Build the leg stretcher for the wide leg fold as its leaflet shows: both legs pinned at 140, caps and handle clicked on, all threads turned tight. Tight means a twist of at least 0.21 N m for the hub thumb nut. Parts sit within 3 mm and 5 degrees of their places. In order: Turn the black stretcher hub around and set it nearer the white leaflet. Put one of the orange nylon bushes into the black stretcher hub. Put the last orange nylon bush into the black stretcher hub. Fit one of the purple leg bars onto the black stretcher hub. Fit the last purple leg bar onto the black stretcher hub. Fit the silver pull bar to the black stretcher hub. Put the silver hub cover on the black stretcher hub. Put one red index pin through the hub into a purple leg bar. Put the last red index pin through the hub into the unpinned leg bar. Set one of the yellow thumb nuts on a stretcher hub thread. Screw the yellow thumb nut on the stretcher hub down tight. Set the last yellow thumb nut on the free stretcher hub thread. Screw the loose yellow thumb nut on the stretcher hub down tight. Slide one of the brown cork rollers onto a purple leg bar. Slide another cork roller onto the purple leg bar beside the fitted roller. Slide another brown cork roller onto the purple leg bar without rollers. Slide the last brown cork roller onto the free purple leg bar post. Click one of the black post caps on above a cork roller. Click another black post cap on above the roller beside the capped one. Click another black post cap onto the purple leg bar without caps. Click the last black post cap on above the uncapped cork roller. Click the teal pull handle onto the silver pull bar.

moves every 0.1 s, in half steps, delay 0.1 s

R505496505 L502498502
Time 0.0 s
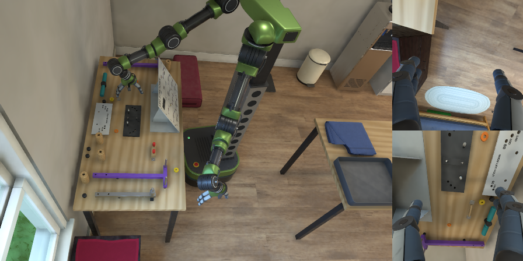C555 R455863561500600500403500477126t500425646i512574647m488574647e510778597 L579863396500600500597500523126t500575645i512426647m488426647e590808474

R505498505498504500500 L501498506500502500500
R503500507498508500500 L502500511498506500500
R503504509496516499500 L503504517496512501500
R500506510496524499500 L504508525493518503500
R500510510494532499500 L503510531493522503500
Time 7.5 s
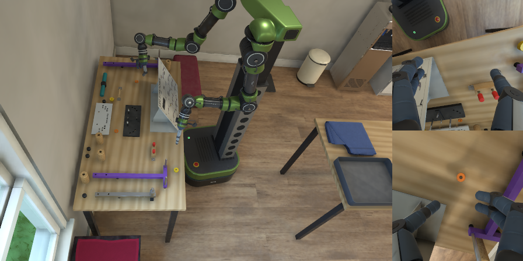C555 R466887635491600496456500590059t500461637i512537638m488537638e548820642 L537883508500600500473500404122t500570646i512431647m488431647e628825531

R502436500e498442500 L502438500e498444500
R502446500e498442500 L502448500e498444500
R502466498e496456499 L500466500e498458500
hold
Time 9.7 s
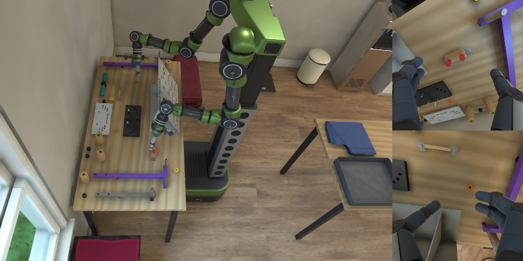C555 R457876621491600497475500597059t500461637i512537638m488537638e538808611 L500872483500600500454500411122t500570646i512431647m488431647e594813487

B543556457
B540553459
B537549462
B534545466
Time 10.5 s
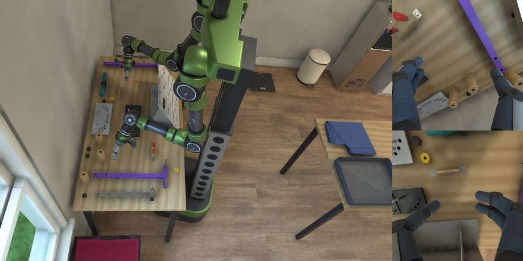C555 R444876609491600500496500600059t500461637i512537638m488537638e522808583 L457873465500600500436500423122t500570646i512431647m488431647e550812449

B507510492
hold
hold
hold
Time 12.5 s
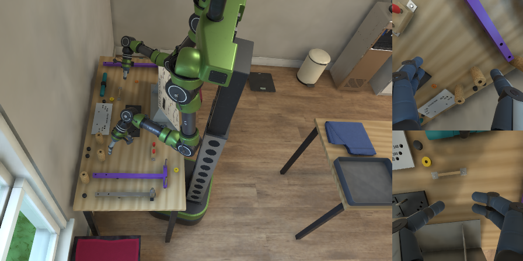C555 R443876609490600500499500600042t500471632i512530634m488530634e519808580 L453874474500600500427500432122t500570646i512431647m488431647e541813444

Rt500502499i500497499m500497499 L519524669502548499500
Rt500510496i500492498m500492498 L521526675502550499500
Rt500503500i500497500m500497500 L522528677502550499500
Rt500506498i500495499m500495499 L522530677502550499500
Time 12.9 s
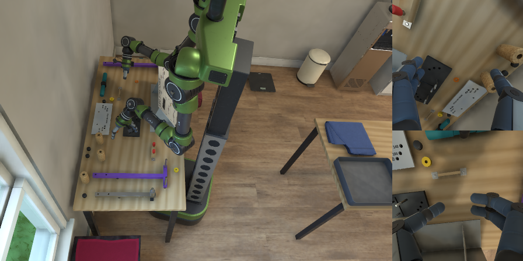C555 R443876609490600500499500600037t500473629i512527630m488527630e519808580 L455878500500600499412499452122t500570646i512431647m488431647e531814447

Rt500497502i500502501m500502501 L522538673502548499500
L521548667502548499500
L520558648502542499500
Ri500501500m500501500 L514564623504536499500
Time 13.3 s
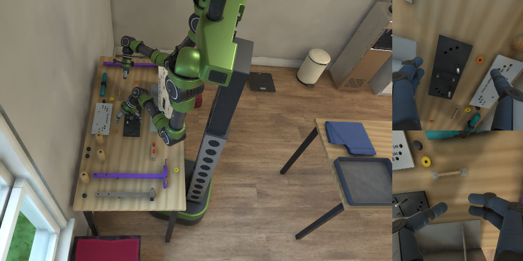C555 R443876609490600500499500600034t500474629i512526631m488526631e520808580 L458884527500600499403499477122t500570646i512431647m488431647e521814459

L512566586504524499500
L507560552504516499500
L505548526
L501532512
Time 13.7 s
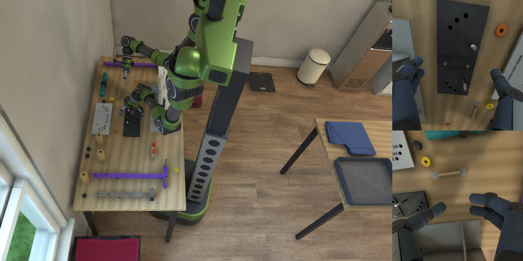C555 R443876609490600500499500600037t500473630i512526631m488526631e520808580 L460894544500600499400500493122t500570646i512431647m488431647e516812472

L502518506
hold
hold
hold
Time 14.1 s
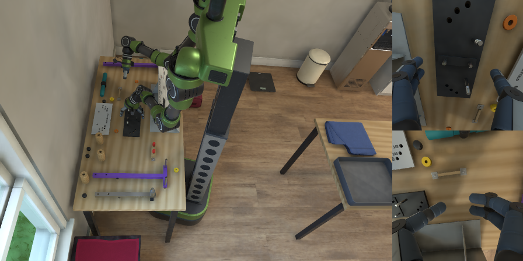C555 R443876609490600500499500600037t500473630i512526631m488526631e520808580 L460899546500600500400500495122t500570646i512431647m488431647e514811475

hold
L501516496500502500500
L501536496
L499552496
L499556498
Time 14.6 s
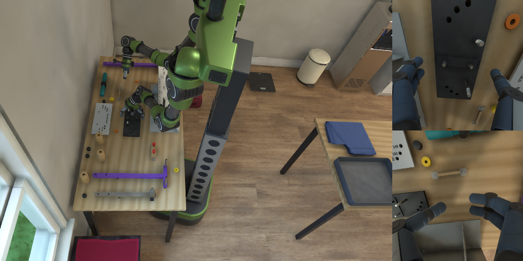C555 R443876609490600500499500600037t500473630i512526631m488526631e520808580 L460901546500600500400500496122t500570646i512431647m488431647e514811475

L499546498
L501532498501500502500
L501516498
hold
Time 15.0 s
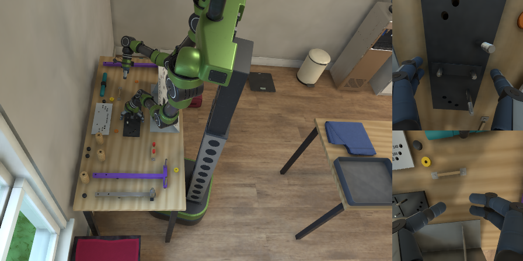C555 R443876609490600500499500600037t500473630i512526631m488526631e520808580 L460909546500600500400500496122t500570646i512431647m488431647e512810480

hold
hold
hold
L502500499t500496500i500504500m500504500
L502502499499500498500
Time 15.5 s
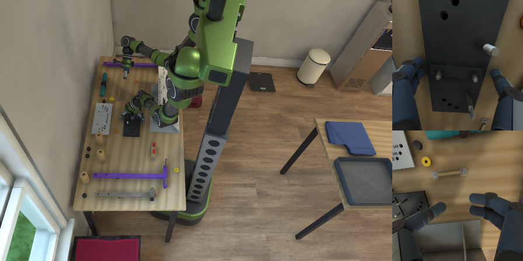C555 R443876609490600500499500600037t500473630i512526631m488526631e520808580 L460910546500600500400500496122t500570646i512431647m488431647e512809480

Lt500496500i500504500m500504500
L501502498t500496500i500504500m500504500
Lt500496500i500504500m500504500
Lt500496500i500504500m500504500
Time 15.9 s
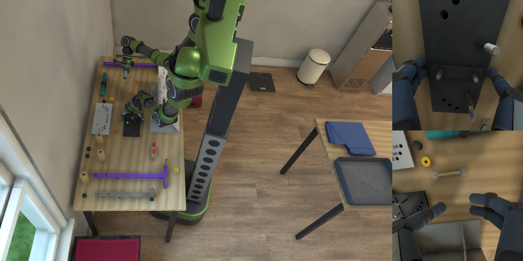C555 R443876609490600500499500600037t500473630i512526631m488526631e520808580 L460910546500600500400500496111t500565646i512436647m488436647e511809481

Lt500496500i500504500m500505500
Lt500496500i500505500m500505500
Lt500496500i500505500m500505500
Lt500495500i500505500m500505500
Lt500495500i500500501m500501500
Lt500493501i500506501m500506501
Lt500478501i500518502m500518502
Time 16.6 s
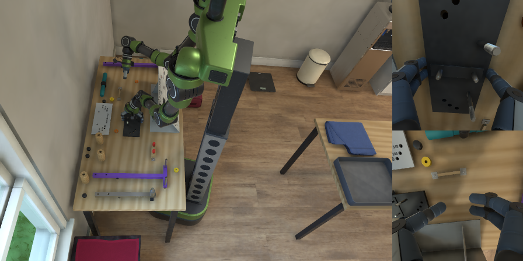C555 R443876609490600500499500600037t500473630i512526631m488526631e520808580 L460910546501600500400501496102t500559645i512440646m488440646e511809481

Lt500464498i500531500m500530500
Lt500460497i500534500m500533500
Lt500460496i500535499m500534499
L503498497
L503490497
L503476497501498502500m500534499
L503458497501496502500
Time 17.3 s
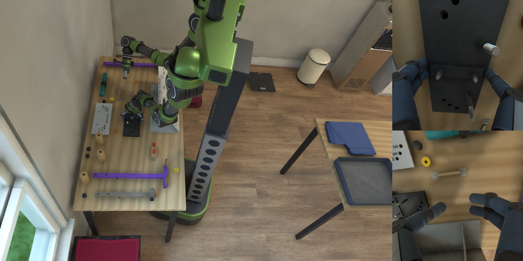C555 R443876609490600500499500600037t500473630i512526631m488526631e520808580 L460910546501600500400501496098t500557645i512442647m488442647e511809480

L503442497501488502500
L501428502501474502500
L499408504501460502500
L501410504500446500500
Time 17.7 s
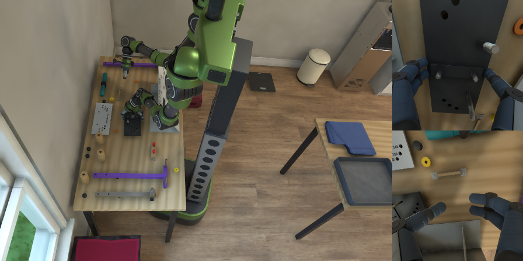C555 R443876609490600500498500600037t500473630i512526631m488526631e520808579 L460904545500600500401500488098t500557645i512442647m488442647e513811477

L501414504500440500500
L501422502500438500500
L501426502501436502500
L500428500501436502500
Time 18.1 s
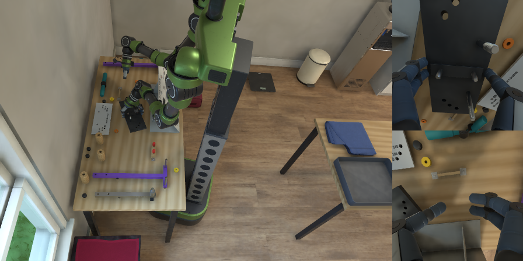C555 R443876609490600500499500600037t500473630i512526631m488526631e520808579 L460893545500600500410500457098t500557645i512442647m488442647e513810479

L502432499500436500500
L503436497500436500500
L504440499500436500500
L503444497500436500500
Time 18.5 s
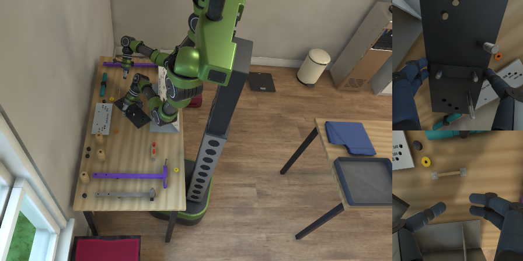C555 R443876609490600500499500600037t500473630i512526631m488526631e520808579 L460885546500600500430500428098t500557645i512442647m488442647e511809482

L502450499502436499500
L500454506506438500500
L494460514511440503500
L487468527518442505500
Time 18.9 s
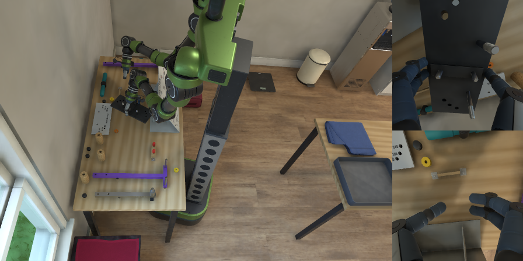C555 R443876609490600500499500600037t500473630i512526631m488526631e520808579 L460879546499600502459502409098t500557645i512442647m488442647e508807485

L483474534523442506500
L485482534524440505500
L487488529522440504500
L491492521521440502500
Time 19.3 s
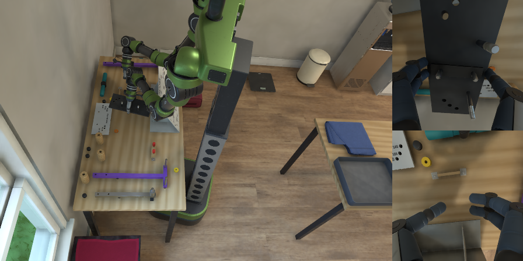C555 R443876609490600500499500600037t500473630i512526631m488526631e520808579 L457878552494599512490512401098t500557645i512442647m488442647e506806488

L498496513516440499500
L504502505513440496500
L508504498510438493500
L512508490508440491500
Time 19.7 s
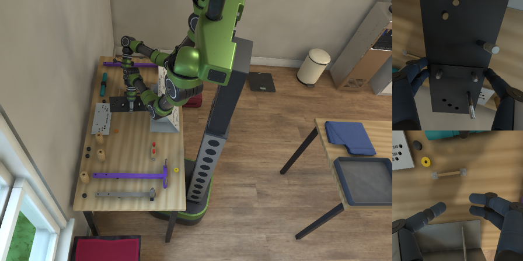C555 R443876609490600500499500600037t500473630i512526631m488526631e520808579 L456880554489598518523520405098t500557645i512442647m488442647e504805488

L518512484504440491500
L524516476499440488500
L530518466496440487500
L537520456494440485500
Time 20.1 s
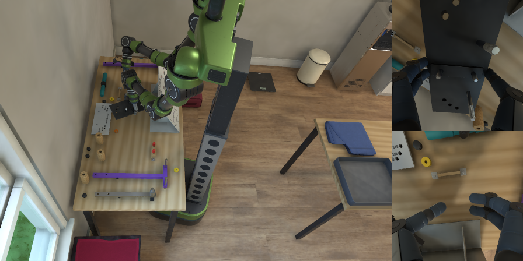C555 R443876609490600500499500600037t500473630i512526631m488526631e520808579 L459884552488598516554520418098t500557645i512442647m488442647e503805488

L542520451489442482500
L545520448484444480500
L541522455482444480500
L532526468487444485500
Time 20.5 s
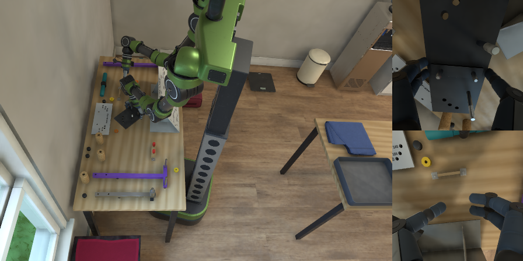C555 R443876609490600500499500600037t500473630i512526631m488526631e520808579 L465890545494600506579508439098t500557645i512442647m488442647e503806485

L524532481493442491500
L518536489496438495500
L514536492499440498500
L512532492500446500500
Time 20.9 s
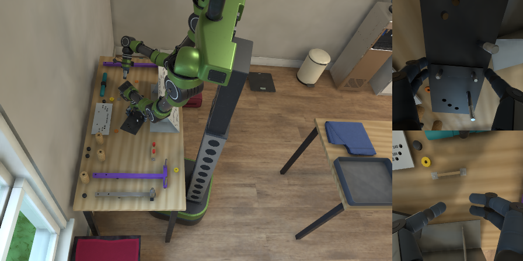C555 R443876609490600500499500600037t500473630i512526631m488526631e520808579 L469898542499600500594501467098t500557645i512442647m488442647e501806485

L509524493502454499500
L507514496502464499500
L503506497502474499500
L502500499500484500500
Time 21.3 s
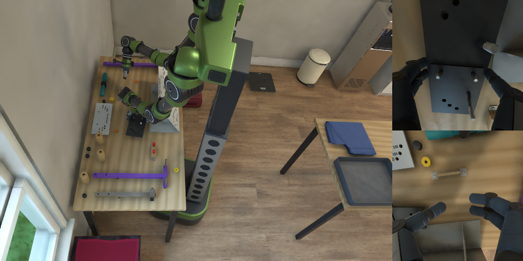C555 R443876609490600500499500600037t500473630i512526631m488526631e520808579 L470904541499600500600501492098t500557645i512442647m488442647e501806483

L502494499501490502500
hold
hold
hold
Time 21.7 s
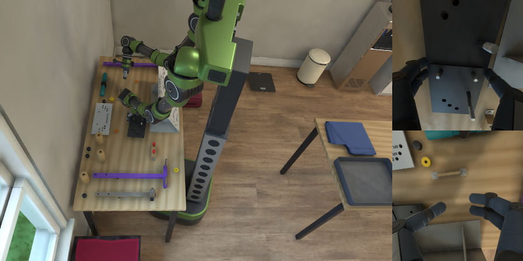C555 R443876609490600500499500600037t500473630i512526631m488526631e520808579 L470905541498600500600502497098t500557645i512442647m488442647e501806483

hold
L501490498504500499500
L499496496506500498500
L499504496506500498500
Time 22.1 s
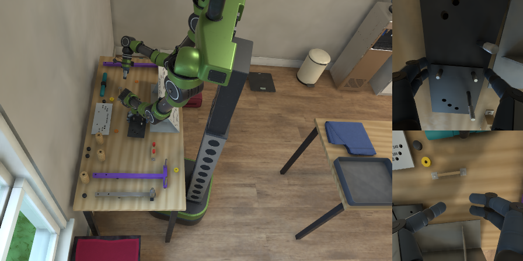C555 R443876609490600500499500600037t500473630i512526631m488526631e520808579 L470905541499600501600501498098t500557645i512442647m488442647e501806483

L499506498
L499504498
L500502500
L502498499
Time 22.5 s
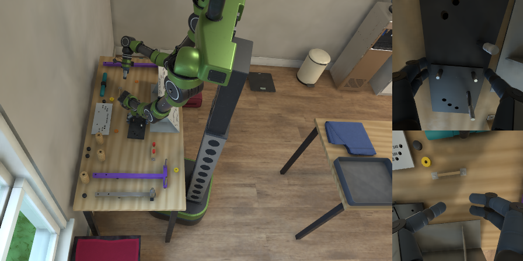C555 R443876609490600500499500600037t500473630i512526631m488526631e520808579 L470909541499600503600501498098t500557645i512442647m488442647e500805484

L502496499
L502494499
L501494498
hold
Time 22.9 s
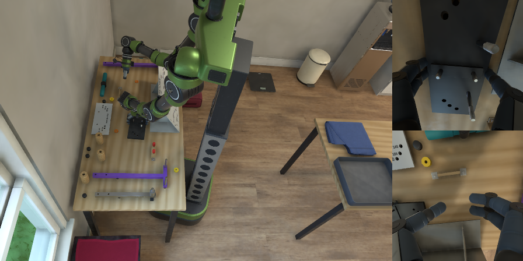C555 R443876609490600500499500600037t500473630i512526631m488526631e520808579 L470910541499600503600501498098t500557645i512442647m488442647e499805485

L501494498
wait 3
L501506498t500479500i500517501m500517501
Lt500501500i500501500m500500501
L501504498t500501500i500498500m500498500
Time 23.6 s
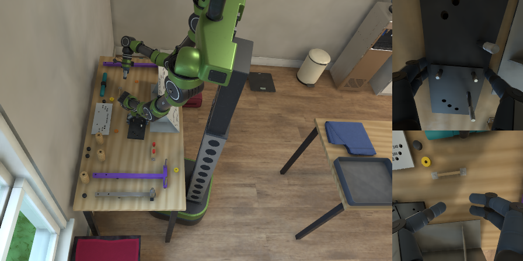C555 R443876609490600500499500600037t500473630i512526631m488526631e520808579 L470910541499600503600501498099t500557645i512442647m488442647e498804486

L503502497t500502500i500497500m500497500
L503494497t500502500i500496500m500496500
L503484495t500509500i500493500m500492500
L503464495499498498500t500510500i500495500
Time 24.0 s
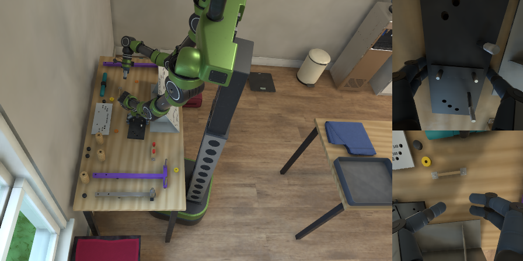C555 R443876609490600500499500600037t500473630i512526631m488526631e520808580 L469910541499600503600501498105t500561645i512438647m488439647e498804486

L502444493500492500500t500506500m500497500
L493428490500470500500
L483424484500444500500t500499501
L463434473499420498500
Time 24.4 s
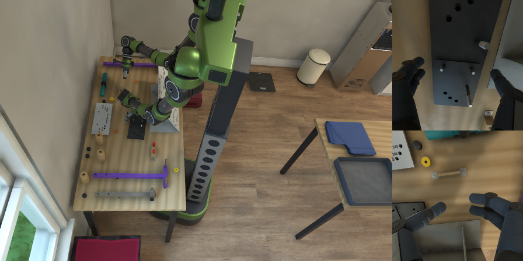C555 R443876609490600500499500600037t500473630i512526631m488526631e520808580 L469903541499600503600501502119t500569645i512433647m488432647e502807480

L442454465499404498500
L422478452499396498500
L407498445499392498500
L401514439499394498500
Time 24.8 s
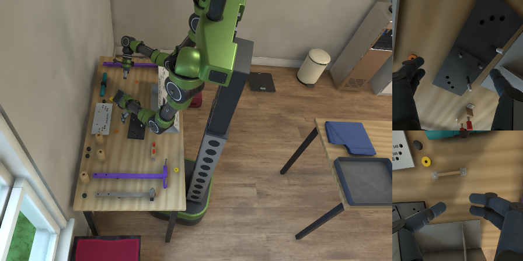C555 R443876609490600500499500600037t500473630i512526631m488526631e520808580 L461895537499600502588500547118t500569646i512433647m488433647e506811471

L399524439499396498500
L409532445499404498500
L425536455500414500500
L447536467500432500500
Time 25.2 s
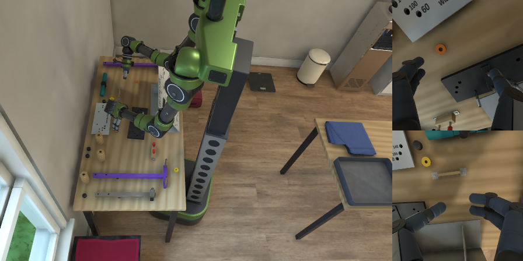C555 R443876609490600500499500600037t500473630i512526631m488526631e520808580 L446898527500600501548499588118t500569646i512433647m488433647e504811467

L465532479498448501500
L480524487498464501500
L490518493501476502500
L496510495501486502500
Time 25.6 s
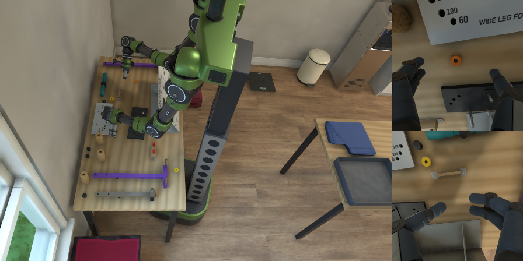C555 R443876609490600500499500600037t500473630i512526631m488526631e520808580 L438903523501600500517500599118t500569646i512433647m488433647e503811466

hold
hold
hold
hold
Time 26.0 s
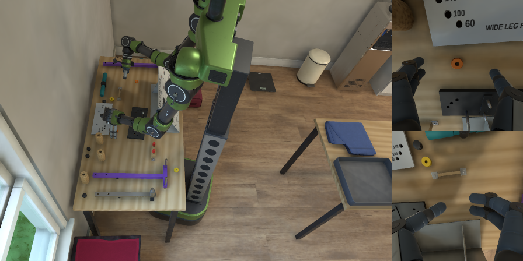C555 R443876609490600500499500600037t500473630i512526631m488526631e520808580 L438905523500600500511500599118t500569646i512433647m488433647e503811466

Lt500501500i500499500m500499500
Lt500503500i500496500m500497500
Lt500505500i500494500m500495500
Lt500505500i500494500m500495500
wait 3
